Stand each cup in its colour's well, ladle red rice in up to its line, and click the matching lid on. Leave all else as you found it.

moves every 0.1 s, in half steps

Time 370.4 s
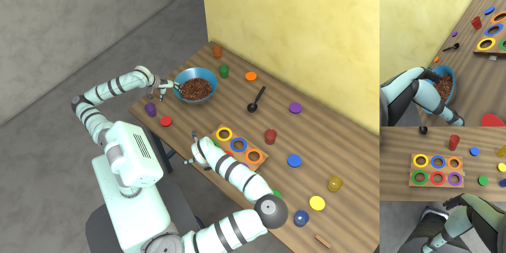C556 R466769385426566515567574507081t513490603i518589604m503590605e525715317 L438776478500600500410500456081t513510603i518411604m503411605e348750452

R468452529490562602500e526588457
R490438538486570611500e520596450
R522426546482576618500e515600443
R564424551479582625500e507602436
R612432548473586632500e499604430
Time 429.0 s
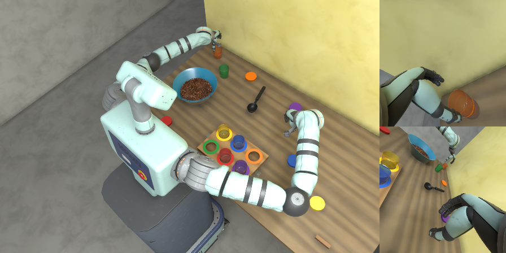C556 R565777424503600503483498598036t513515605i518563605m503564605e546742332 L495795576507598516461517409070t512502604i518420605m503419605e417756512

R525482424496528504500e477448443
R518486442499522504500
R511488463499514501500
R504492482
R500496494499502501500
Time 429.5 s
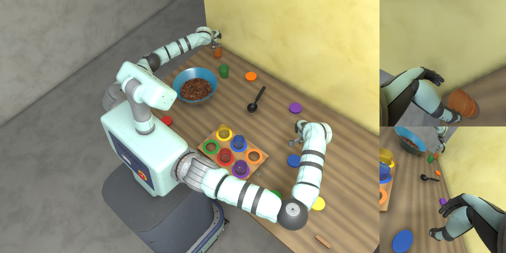C556 R570774411501600500500500600036t513515605i518563605m503564605e541731321 L495795576507598516461517409070t512502604i518420605m503419605e417756513

hold
hold
hold
hold
hold
R496498501
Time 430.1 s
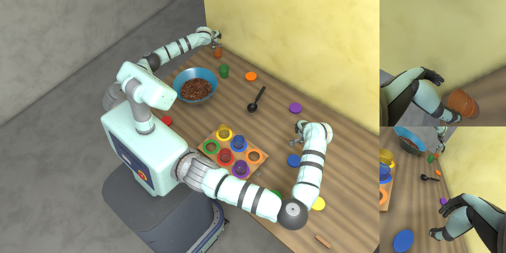C556 R570774411500600500500500600036t513515605i518563605m503564605e541732322 L495795576507598516461517409070t512502604i518420605m503419605e417756513

hold
hold
hold
L497506500
L497516500t500496500i500504500m500503500
L497526500t500495501i500503501m500501500
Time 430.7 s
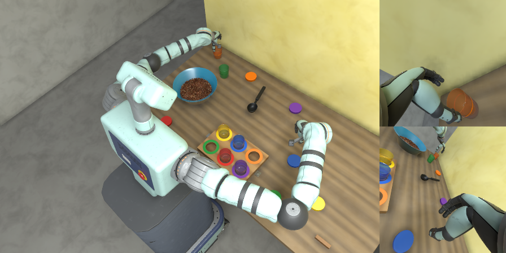C556 R570774411500600500500500600036t513515605i518563605m503564605e541732322 L495797576507598516461517409069t512502604i518420605m503420605e417757512

L497534500t500493501i500504501m500502500
L496538499t500498500i500501500
L497534497t500496500i500503500m500502500
L496524499
L497514500t500502500i500499500
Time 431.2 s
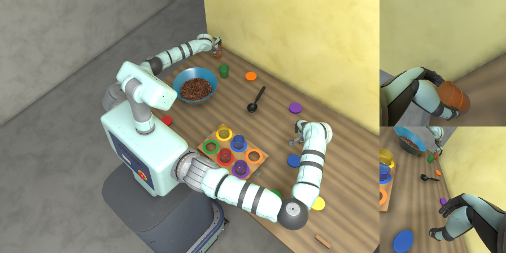C556 R570774411500600500500500600036t513515605i518563605m503564605e541732322 L495806576506599516461517409059t512495605i518425606m503422605e418760510

Lm500501500
L497498497
L497496497
Lt500499500
Lt501496500i500502500m500501500
Lt501500500i500499500
Lt500497500i500502500m500502500
Lt500499500i500501500m500502500
Lt500496500i500504500m500505500
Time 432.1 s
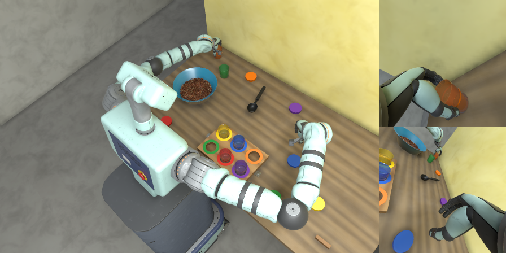C556 R570774411500600500500500600036t513515605i518563605m503564605e541732322 L495807576507598516461517409057t513495605i518425606m503425605e419761510

Lt500496500i500504500m500505500
Lt500496500m500505500
Lt500496500i500504500m500505500
Lt500496500i500504500m500505500
Lt500501500i500504500m500501500
Li500504500m500499500
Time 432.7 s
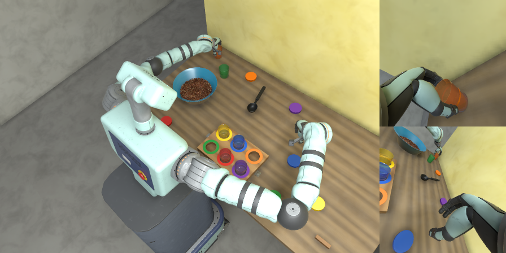C556 R570774411500600500500500600036t513515605i518563605m503564605e541732322 L495807576507598516461517409048t513492605i518431606m503432605e419761510

Lt500496500i500501500m500501500
Lt500494500
L497488497m500502500
L499474493i500502500
L500450489e493480510
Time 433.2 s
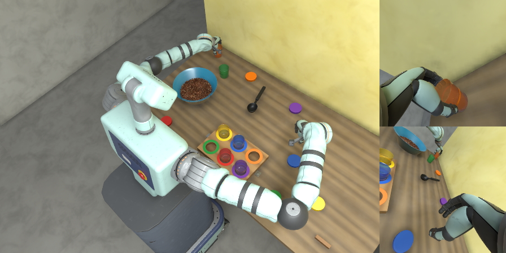C556 R570774411500600500500500600036t513515605i518563605m503564605e541732322 L496804575507598516461517409047t513491605i518431606m503432605e418760511

L500422483e489470514
L501414473500502500500
L504422459500508500500
L508442438500514500500
L514468418499522499500
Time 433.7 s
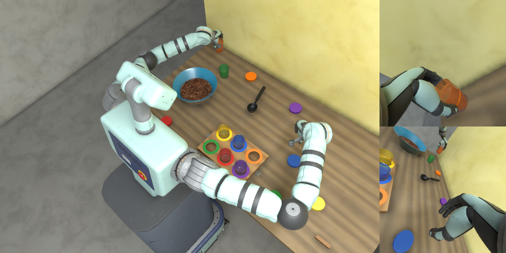C556 R570774411500600500500500600036t513515605i518563605m503564605e541732322 L498785563508598516454518413047t513491605i518431606m503432605e412755514

L516488405499528499500
L518496397499530501500
L517498393499530501500e490510499
L517500393497530500500
L518500394497532500500
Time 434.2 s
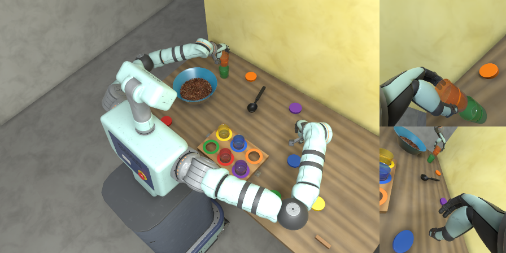C556 R570774411500600500500500600036t513515605i518563605m503564605e541732322 L503784535512598513432518429047t513491605i518431606m503432605e408758514

L520500393497532500500
L520498393500532500500
L518498394500532500500
L518500394497530500500
L518500394497530500500
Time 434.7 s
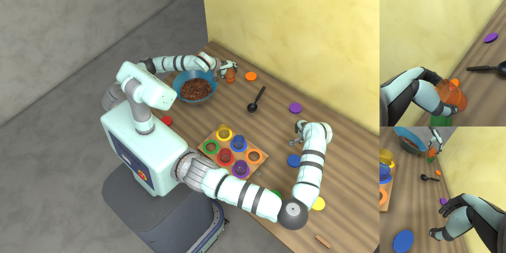C556 R570774411500600500500500600036t513515605i518563605m503564605e541732322 L509785506515598509414518451047t513491605i518431606m503432605e411762512

L518498394500532500500
L517498395500532500500
L518496397497530500500
L518496397497530500500
L517496395499530499500
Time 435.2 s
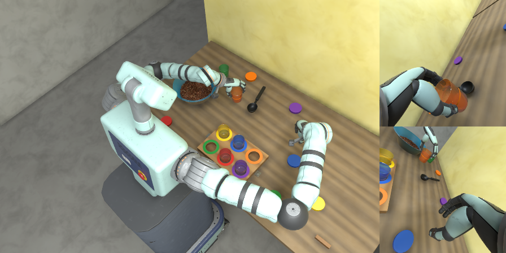C556 R570774411500600500500500600036t513515605i518563605m503564605e541732322 L515785477517598504404517478047t513491605i518431606m503432605e421765507

L518496394500532500500e545500477
L518498397500532500500e549496473
L518498397497530500500
L517496395497530500500
L517496395500530500500
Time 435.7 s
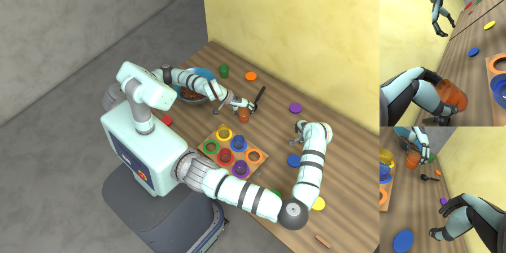C556 R570774411500600500500500600036t513515605i518563605m503564605e541732322 L520785448517599499402517507047t513491605i518431606m503432605e434765499

L518498397499530499500
L517496395499532499500
L517498398499530499500
L516504402499528499500
L514516418500522500500
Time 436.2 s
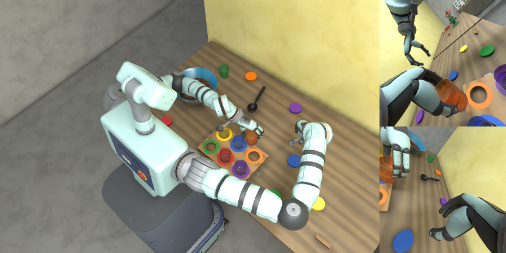C556 R570774411500600500500500600036t513515605i518563605m503564605e541732322 L526786420516599495407517533047t513491605i518431606m503432605e448764486

L508532438500516500500
L504538459499510499500
L501534479
L499522493
hold
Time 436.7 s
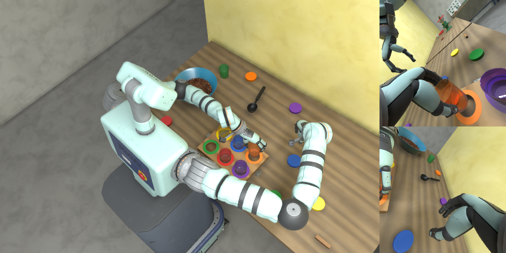C556 R570774411500600500500500600036t513515605i518563605m503564605e541732322 L527795412516599493410517539047t513491605i518431606m503432605e450768479

L497498500
hold
hold
L497504500
L497512500
L497522500
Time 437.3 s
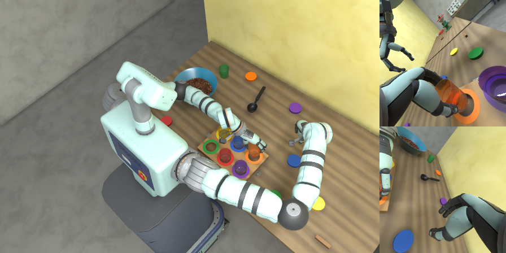C556 R570774411500600500500500600036t513515605i518563605m503564605e541732322 L527797412516598493410517539047t513491605i518431606m503432605e450769478

L497528500
L497530500
L497526500
L497518500
R496496501 L497510500t501497500
